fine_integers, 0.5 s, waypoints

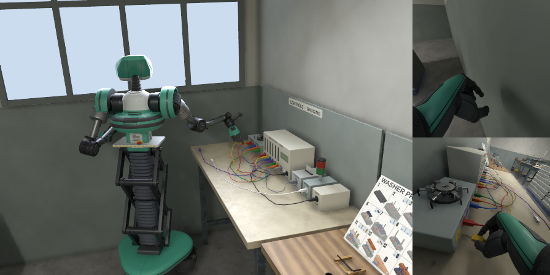R 397 -619 51, 5 -42 -90, -98 -19 4, 1, tips 15 35 124, 16 58 125, 7 45 63, -10 43 56, -22 41 51. L 282 364 100, 57 15 -81, 27 -96 2, 13, tips 15 -27 125, 15 -66 125, 6 -43 74, -10 -40 66, -22 -39 60. Base. Camera -2000 -735 850, 94 15 -30, 14 -99 -5
39677,-61894,5074,21712,-17689,4516,126,1526,3499,12369,1583,5770,12512,678,4480,6309,-1027,4268,5611,-2178,4138,5094,28176,36434,9980,-28932,-4052,-9517,1267,1476,-2726,12477,1514,-6648,12542,647,-4338,7398,-996,-4043,6567,-2163,-3919,5961,0,0,0

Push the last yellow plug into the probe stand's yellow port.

39968,-62711,5046,21699,-17700,4514,0,1952,5815,11456,2090,3338,11397,674,4478,6293,-1057,4253,5577,-2106,4050,5155,28164,36436,9988,-28934,-4054,-9518,1273,1499,-2732,12430,1502,-6640,12537,641,-4339,7410,-998,-4044,6538,-2125,-3922,5926,3,-13,-1
